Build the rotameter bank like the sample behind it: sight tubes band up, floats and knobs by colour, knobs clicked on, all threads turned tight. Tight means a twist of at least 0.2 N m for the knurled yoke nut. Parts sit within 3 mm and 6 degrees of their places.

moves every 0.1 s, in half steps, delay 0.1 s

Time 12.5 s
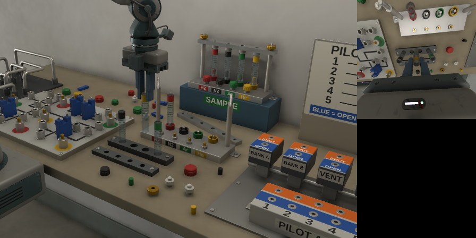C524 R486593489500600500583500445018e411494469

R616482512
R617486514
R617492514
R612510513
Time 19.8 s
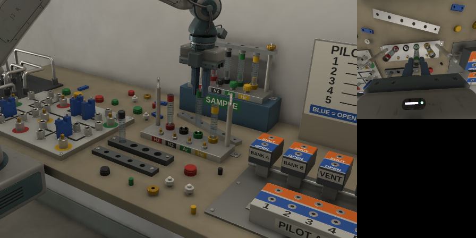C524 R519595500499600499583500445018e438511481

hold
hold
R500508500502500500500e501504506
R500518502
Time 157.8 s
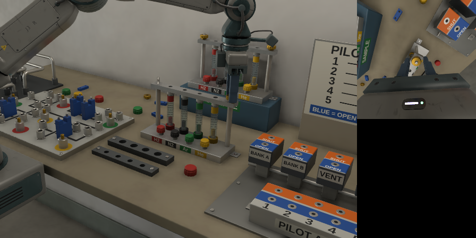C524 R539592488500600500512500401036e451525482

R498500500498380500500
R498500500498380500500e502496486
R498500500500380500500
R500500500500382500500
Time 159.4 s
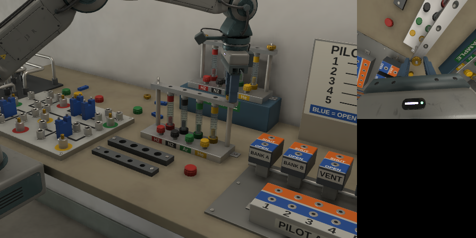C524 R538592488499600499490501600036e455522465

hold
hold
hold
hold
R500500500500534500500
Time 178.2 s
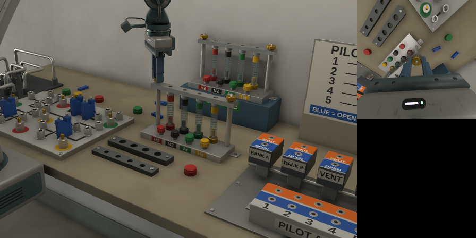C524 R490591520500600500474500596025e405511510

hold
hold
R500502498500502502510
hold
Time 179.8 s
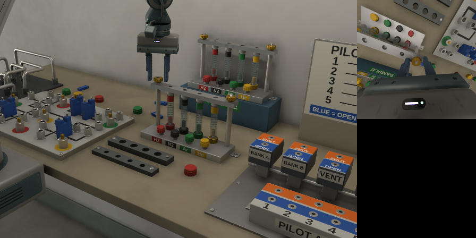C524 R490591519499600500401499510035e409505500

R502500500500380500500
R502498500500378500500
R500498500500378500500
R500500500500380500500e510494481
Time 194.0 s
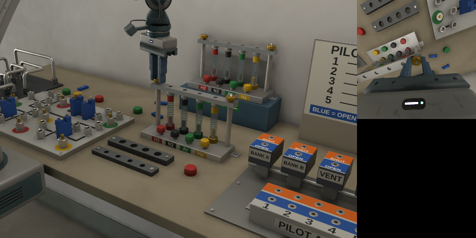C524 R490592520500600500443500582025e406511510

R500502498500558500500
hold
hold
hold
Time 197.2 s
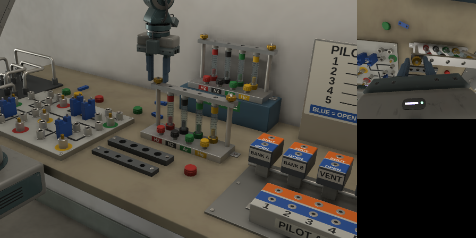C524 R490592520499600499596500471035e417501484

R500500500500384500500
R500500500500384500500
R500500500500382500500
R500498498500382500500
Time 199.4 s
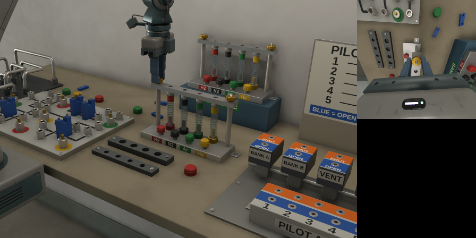C524 R490592520500600499552501585025e421500477

R500502500500624500500
R500502500500622500500
R500502500500622500500
R500502500500622500500
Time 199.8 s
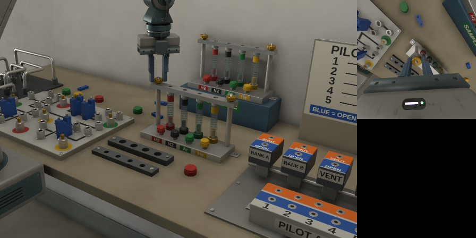C524 R490592520499600499599501517025e419500481

R500502500500624500500
R500502498500624500500
R500502498500624500500
R500502498500622500500
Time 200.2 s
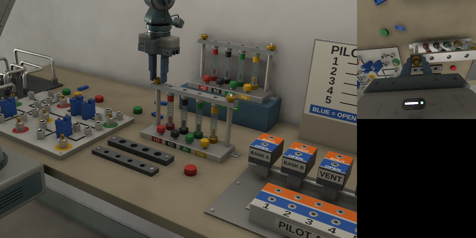C524 R490592520499600499577500437025e417501485

R500502498500622500500
R500502498500622500500e485506528
R498502498500624500500
R498502498500624500500
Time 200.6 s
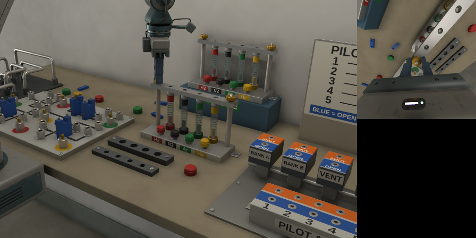C524 R490592520499600499504499400025e414502490

R498502498500624500500
R498502498500622500500
R498502498500622500500
R498502498500622500500
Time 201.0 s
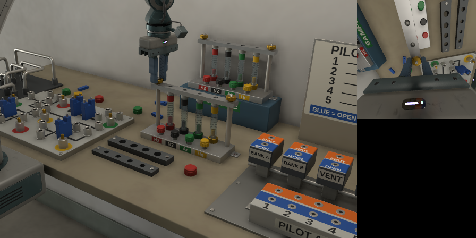C524 R490592519499600500427499432025e412503495

R498502498500624500500e484516538
R498502498500624500500
R498502500500624500500
R498502500500622500500
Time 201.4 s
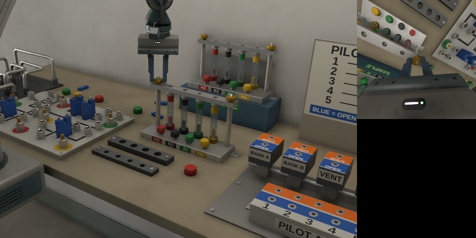C524 R490592519499600500401499510025e409506502

R498502500500622500500
R500502500500620500500
R500502500500612500500
R500502500500596500500e489530540
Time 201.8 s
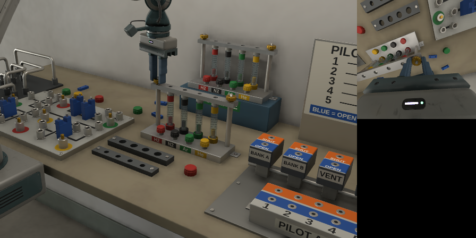C524 R490592519500600500441500581026e406511509

R500502500500560500500
hold
hold
hold
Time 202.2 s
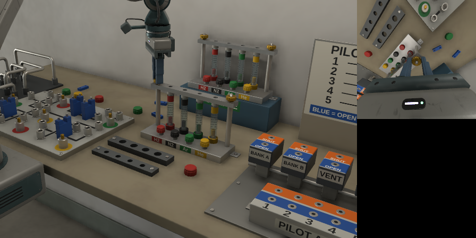C524 R490592520500600500472500596025e404514514

R500502500500502500510
hold
hold
hold
R500488498
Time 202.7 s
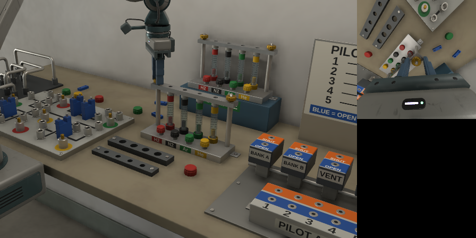C524 R490592520500600500472500596035e404515515

R500468498
R493444491500498500500
R483426476
R473422459
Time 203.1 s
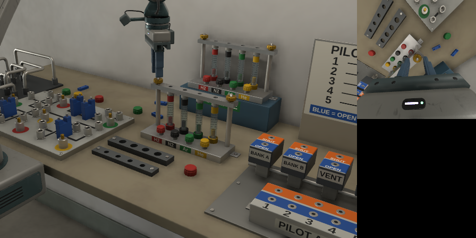C524 R489585518500600500472500596035e403513513

R463430444
R464458448e463476474
R473490463e474496499
R488510483e488508514
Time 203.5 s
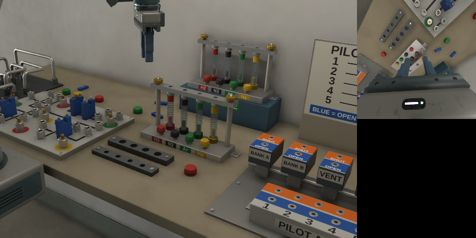C524 R482573508500600501472500596035e396505504

R497510494
hold
hold
R500500500
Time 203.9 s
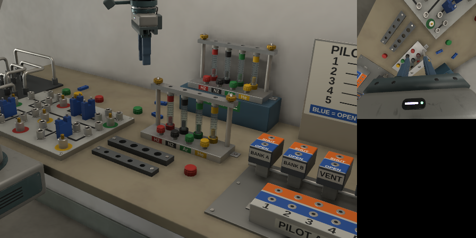C524 R481575507500600500472500596035e394506506

hold
hold
hold
hold
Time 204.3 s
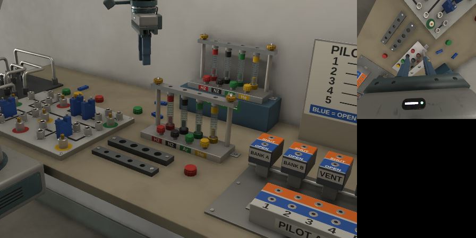C524 R481575507500600500472500596035e394506506

hold
hold
hold
hold
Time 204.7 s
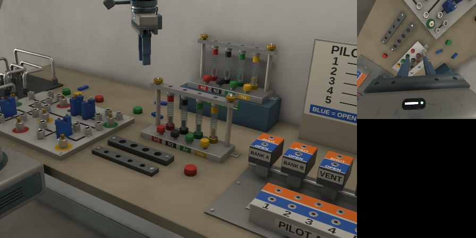C524 R481575507500600500472500596035e394506506

done
